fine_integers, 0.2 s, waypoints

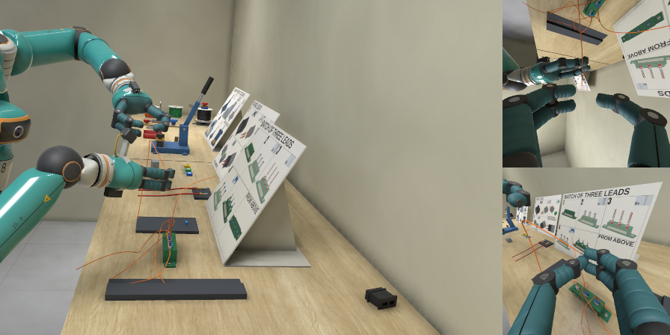R 456 -36 181, 74 64 -20, 65 -76 -4, 0, tips 0 -5 144, 12 5 146, -12 3 145. L 423 59 256, 37 -81 -45, 91 41 1, 25, tips 0 21 129, 12 -21 130, -12 -21 130. Base. Camera 421 -1020 435, 21 95 -22, 98 -19 9
45642,-3586,18129,-20103,-6963,-16127,0,0,-504,14418,1151,485,14625,-1152,295,14542,42309,5921,25641,11502,17734,-6987,2548,0,2143,12895,1151,-2102,13037,-1152,-2127,13010,0,0,0

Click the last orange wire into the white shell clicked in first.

45616,-3583,18828,-20355,-8817,-15743,0,0,62,14140,1151,-110,14367,-1152,-51,14366,42323,5906,25632,11504,17735,-6987,2329,0,2084,12882,1152,-2039,13022,-1152,-2051,12995,17,-4,-2
